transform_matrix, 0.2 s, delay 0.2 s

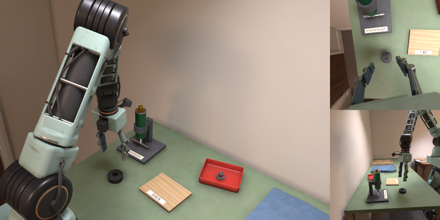R 429 214 932, 11 4 -99, 22 -98 -2, 77. Base. Camera -191 -488 1668, 68 52 -52, 63 -78 3
matrix: 0.970 0.217 0.106 0.429 0.214 -0.976 0.043 0.214 0.113 -0.019 -0.993 0.932; gripper: 0.077
base: 0.000 0.000 0.000

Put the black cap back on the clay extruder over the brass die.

matrix: 0.971 0.238 0.016 0.426 0.238 -0.971 -0.004 0.213 0.015 0.007 -1.000 0.876; gripper: 0.078
